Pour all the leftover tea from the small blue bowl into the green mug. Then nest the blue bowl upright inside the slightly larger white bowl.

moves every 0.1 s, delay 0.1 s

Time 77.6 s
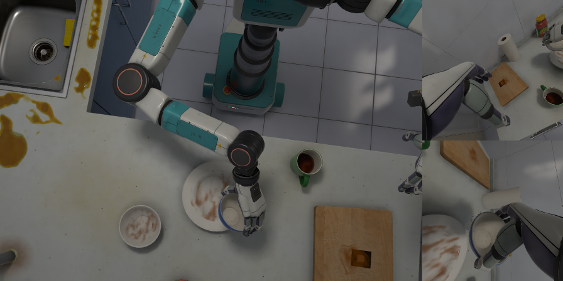C581 R516748240459585465561497421093t515487620i521609616m504608622r488605619l471599600e453718319 L606695268500600500513500599093t515510622i521397619m504395623r487394619l472398598e663694334

R448502485506511491500
R448503486506511490500e480497513
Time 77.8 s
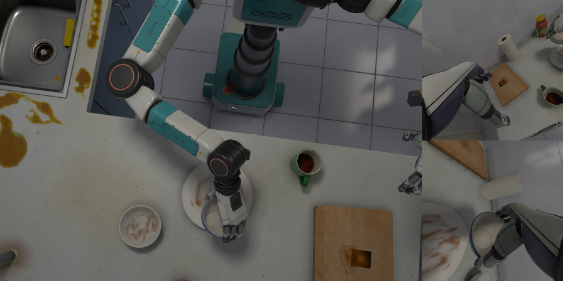C581 R505748237462589473554497416093t515487620i521609616m504608622r488605619l471599600e448719322 L606695268500600500513500599093t515510622i521397619m504395623r487394619l472398598e663694334

R448503488506511490500
R447502490506511490500
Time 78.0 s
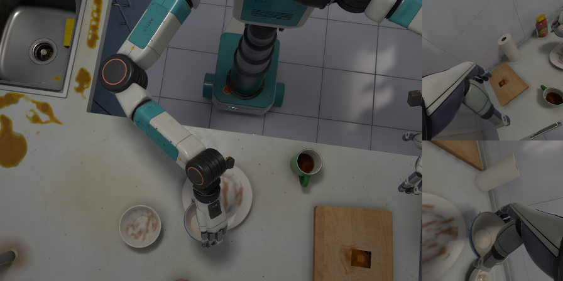C581 R493750234468593480547497412093t515487620i521609616m504608622r488605619l471599600e444719325 L606695268500600500513500599093t515510622i521397619m504395623r487394619l472398598e663694334

R447504491506510489500
R447504492505510488500
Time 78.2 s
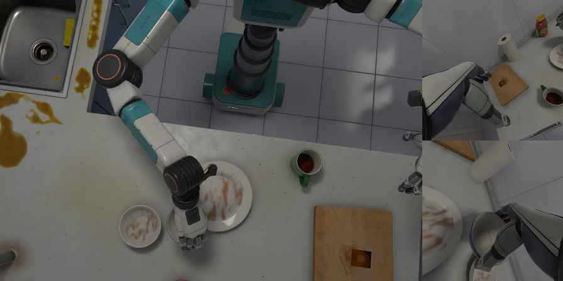C581 R482751232474596487539498408093t515487620i521609616m504608622r488605619l471599600e440718327 L606695268500600500513500599093t515510622i521397619m504395623r487394619l472398598e663694334

R447505494505511487500
R450505495505510487500t495513501i500484505m500491502r501489503
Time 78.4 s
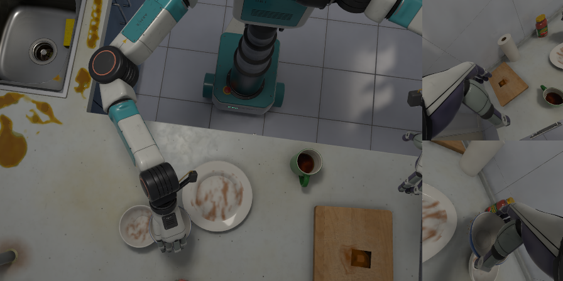C581 R470752231483598493532499405093t515487620i521609616m504608622r488605619l471599600e438719330 L606695268500600500513500599093t515510622i521397619m504395623r487394619l472398598e663694334

R454506495504508487500
R463507496502507491500
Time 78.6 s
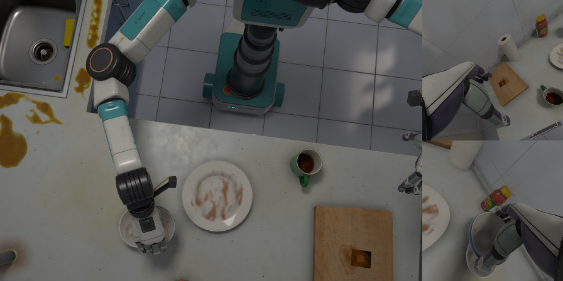C581 R460753230493600498525499403093t515487620i522609616m504608622r488605619l471599600e436720332 L605695268500600500513500599093t515510622i521397619m504395623r487394619l472398598e663694334

R470507498501506495500
R481505499500504498500
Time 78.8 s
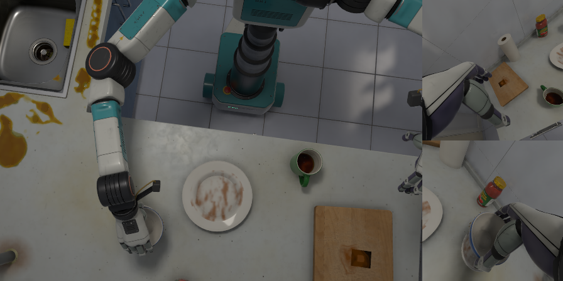C581 R452756229499600499520499402093t515487620i522609616m504608622r488605619l471599600e435720333 L605695268500600500513500599093t515510622i521397619m504395623r487394619l472398598e663694334

R489504499500502500500
R496503500500501501500
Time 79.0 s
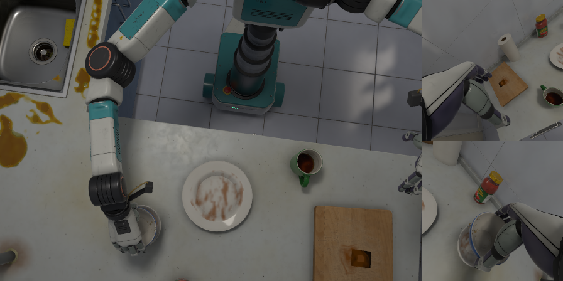C581 R449757229501600499518499402093t515487620i522609616m504608622r488605619l471599600e435721333 L605695268500600500513500599093t515510622i521397619m504395623r487394619l472398598e663694334

hold
hold
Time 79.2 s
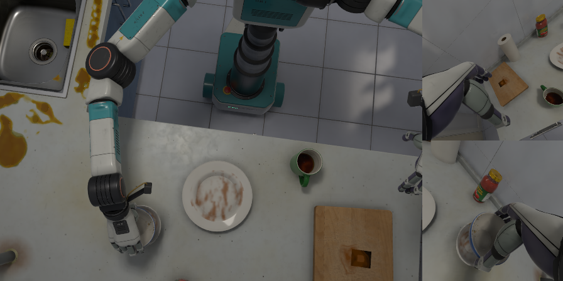C581 R448758229500600500517500401093t515487620i522609616m504608622r488605619l471599600e435721333 L606695268500600500513500599093t515510622i521397619m504395623r487394619l472398598e663694334

hold
R500503500
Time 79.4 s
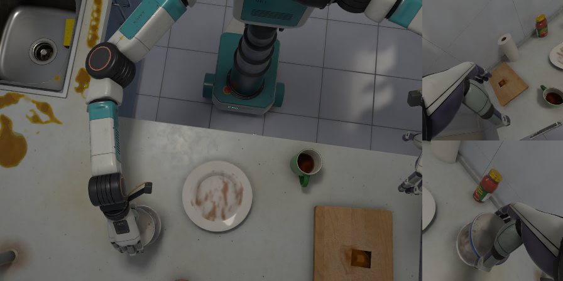C581 R448758229500600499517499401093t515487620i522609616m504608622r488605619l471599600e435721333 L606695268500600500513500599093t515510622i521397619m504395623r487394619l472398598e663694334

R500508500e499500501
R501515501499500501500
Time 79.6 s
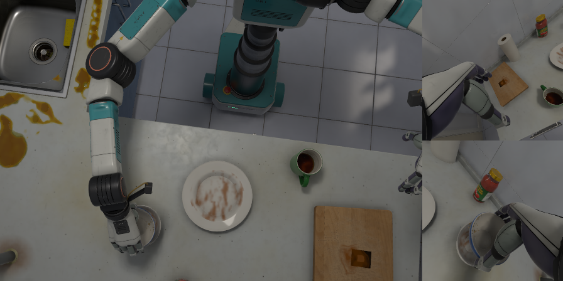C581 R448759229500600499517499401093t515487620i522609616m504608622r488605619l471599600e435721333 L606695268500600500513500599093t515510622i521397619m504395623r487394619l472398598e663694334

R500519501
R501520501
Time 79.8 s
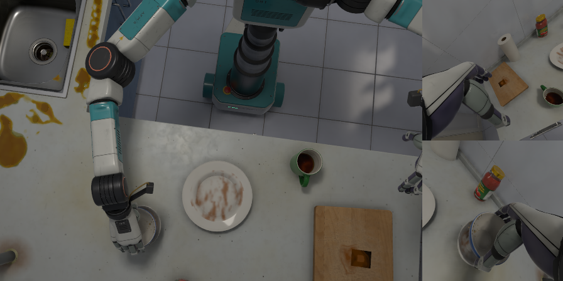C581 R448763229499600499517499401093t515487620i522609616m504608622r488605619l471599600e435722334 L606695268500600500513500599093t515510622i521397619m504395623r487394619l472398598e663694333

R501517500
R501513501
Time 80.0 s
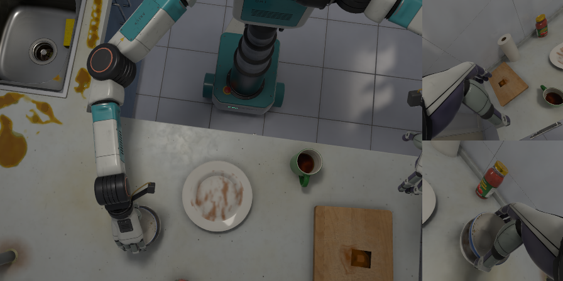C581 R448767229499600499517499401093t515487620i522609616m504608622r488605619l471599600e435724334 L605695268500600500513500599093t515510622i521397619m504395623r487394619l472398598e663694333

R500508501
R500504500
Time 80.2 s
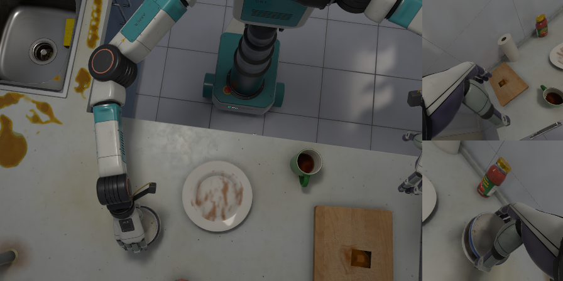C581 R448770229499600499517499401093t515487620i522609616m504608622r488605619l471599600e435726334 L606695268500600500513500599093t515510622i521397619m504395623r487394619l472398598e663694333

R500503500
Rt496513502i499484505r502489503
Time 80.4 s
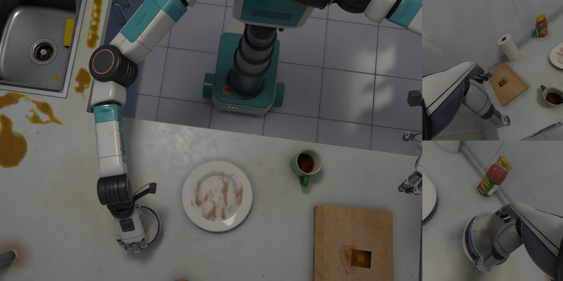C581 R448771229499600499517499401093t515487620i522609616m504608622r488605619l471599600e435726334 L606695268500600500513500599093t515510622i521397619m504395623r487394619l472398598e663694333

hold
hold
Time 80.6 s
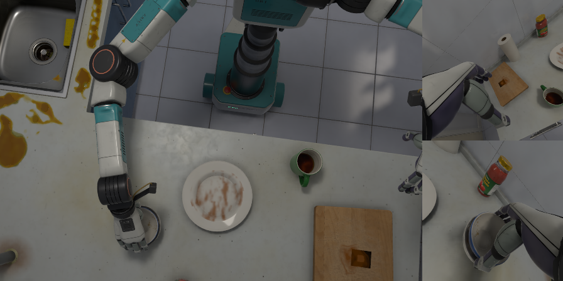C581 R448771229499600498517499401093t515486620i521609616m504608622r488605619l471599600e436727334 L606695268500600500513500599093t515510622i521397619m504395623r487394619l472398598e663694333

Rt499507501i499492503m500496501r501495502
Rt500501500i500500499m500501500r500501500
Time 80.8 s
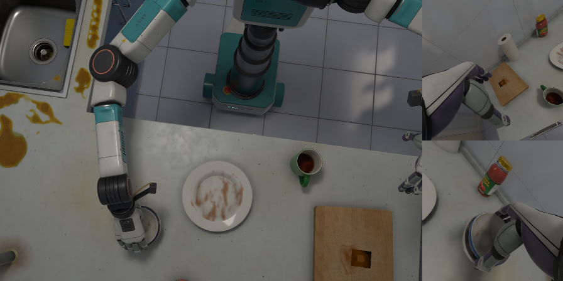C581 R448771229499600498517499401093t515486620i521609617m504608622r488605619l471599600e436727334 L606695268500600500513500599093t515510622i521397619m504395623r487394619l472398598e663694333

Rt500500499i500500499l500501500
Rt499500499i500500499m500500499l500501499
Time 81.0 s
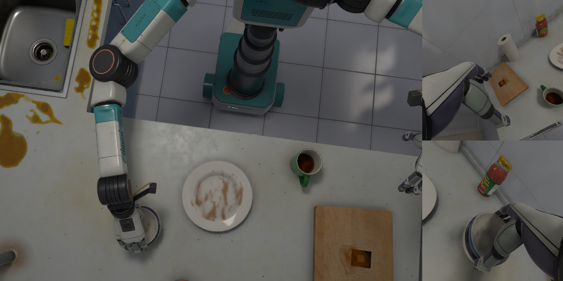C581 R448771229499600499517499401093t516485620i521610616m504609622r487607619l471599599e436727334 L606695268500600500513500599093t515510622i521397619m504395623r487394619l472398598e663694333

R500500501t499500499i500501500m500500499r501500500l500502499
Rt499499500i500501500m500501499r500501500l500502498
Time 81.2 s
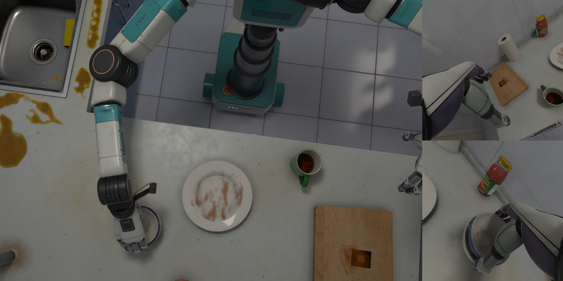C581 R448772229499600498517499401093t516485619i521611615m504610621r487607619l471600599e435727334 L606695268500600500513500599093t515510622i521397619m504395623r487394619l472398598e663694333

Rt502495497i500505497m500505496r500507496l500505496
Rt500491496i500507495m500508494r500509494l501506496
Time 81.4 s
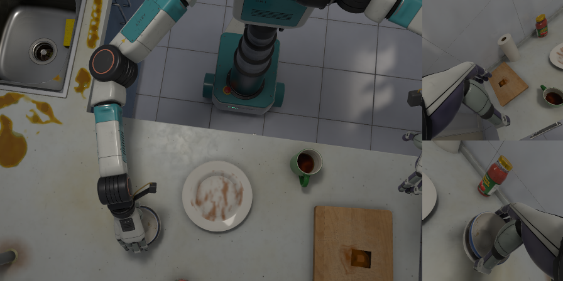C581 R448772229499600498517499401093t516484619i521612615m504611620r488609618l471602598e435727334 L606695268500600500513500599093t515510622i521397619m504395623r487394619l472398598e663694333

Rt498492496i500505496m500508494r500510492l500509493
Rt498496498m500504497r500505495l500507494
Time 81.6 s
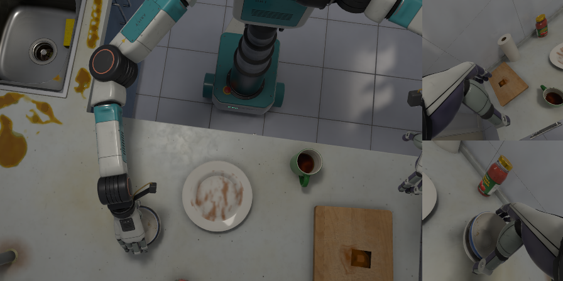C581 R448772229499600499517499401093t516478616i522617611m504616616r488616615l472606595e435727334 L606695268500600500513500599093t515510622i521397619m504395623r487394619l472398598e663694333

Rr500501498
Ri500499500l500503497
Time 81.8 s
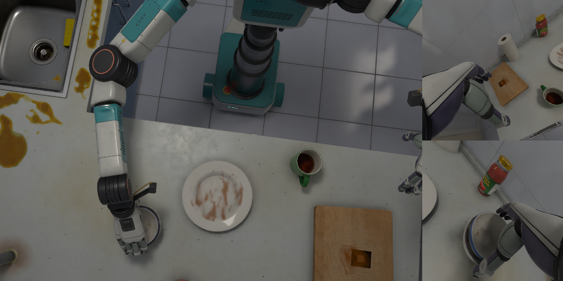C581 R448772229499600499517499401093t515476615i522618610m504619614r487619611l472611591e435727334 L606695268500600500513500599093t515510622i521397619m504395623r487394619l472398598e663694333

R500497500
R500494500t501500500l500501499
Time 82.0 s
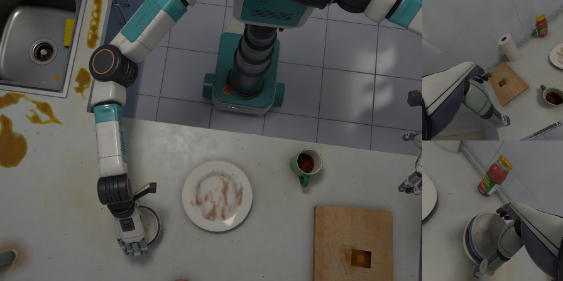C581 R448772229499600499517499401093t514476615i522617611m504619614r487619612l472613590e435727334 L606695268500600500513500599093t515510622i521397619m504395623r487394619l472398598e663694333

R500488500
R500480501
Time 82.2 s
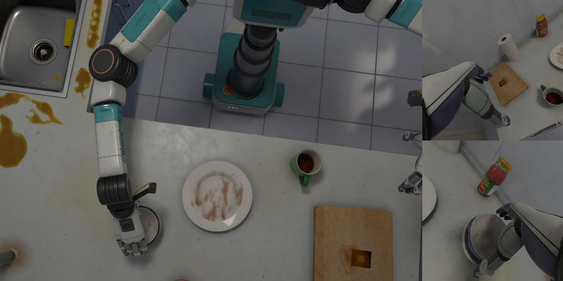C581 R448770229499600499517499401093t514476615i522616611m504619614r487619612l471614589e435726334 L606695268500600500513500599093t515510622i521397619m504395623r487394619l472398598e663694333

R499473506
R498468514
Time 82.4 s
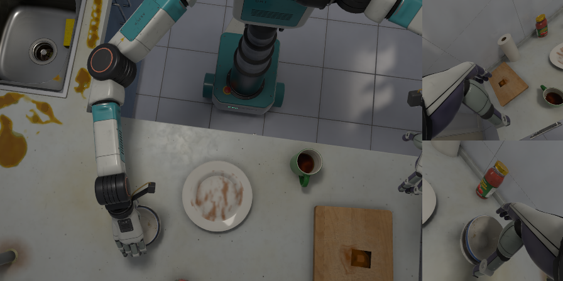C581 R448765229499600498517499401093t515476615i522616611m504619614r487619612l471614589e435725334 L606695268500600500513500599093t515510622i521397619m504395623r487394619l472398598e663694333

R498467521
R497467527 L500499502
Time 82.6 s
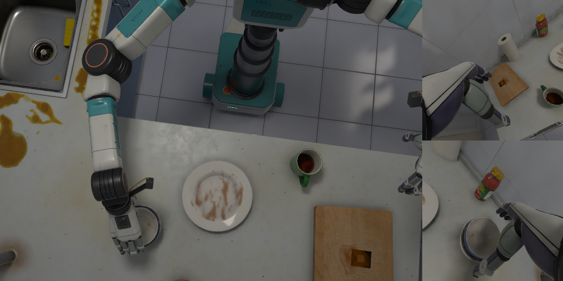C581 R448758233499600498517499401093t515476615i522616611m504619614r487619612l471614589e432722336 L605695268500600500513500599093t515510622i521397619m504395623r487394619l472398598e663694333

R497469525e482486520
R497472520
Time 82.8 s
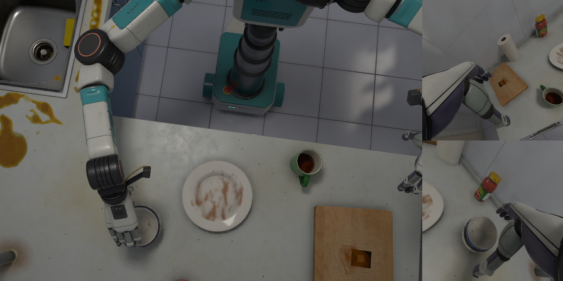C581 R447751239499600498517498401093t515476615i522616611m504619614r487619612l471614589e428720341 L605695269500600500513500599093t515510622i521397619m504395623r487394619l472398598e663694333

R499476513
R500483506
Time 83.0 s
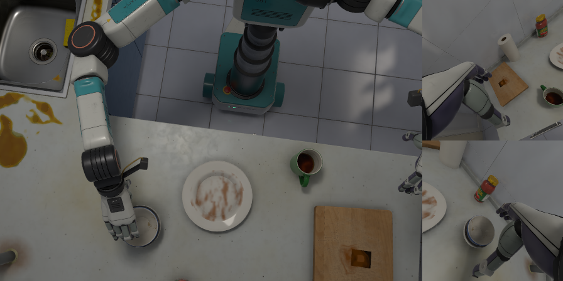C581 R446745243499600498517498401093t515476615i522616611m504619614r487619612l471614589e425717345 L606695268500600500513500599093t515510622i521397619m504395623r487394619l472398598e663694334

R500491502
R500496501
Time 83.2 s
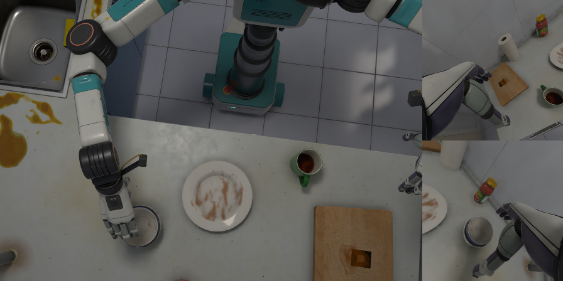C581 R446742244499600498517499401093t515476615i522616611m504619614r487619612l471614589e424716345 L606695268500600500513500599093t515510622i521397619m504395623r487394619l472398598e663694334

R500498502
hold
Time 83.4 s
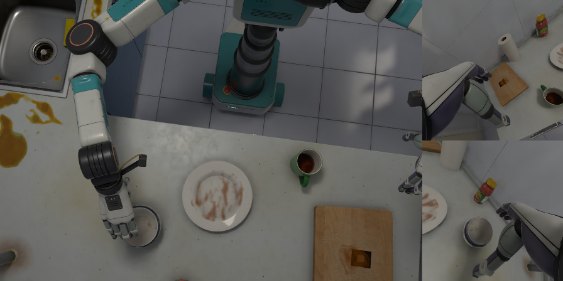C581 R446742244499600499517499401093t515476615i522616611m504619614r487619612l471614589e424715345 L606695268500600500513500599093t515510622i521397619m504395623r487394619l472398598e663694334

hold
hold
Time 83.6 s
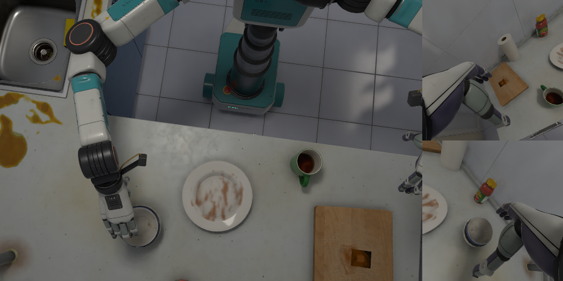C581 R446741244499600499517499401093t515476615i522616611m504619614r487619612l471614589e424715345 L606695268500600500513500599093t515510622i521397619m504395623r487394619l472398598e663694334

R500500500
hold
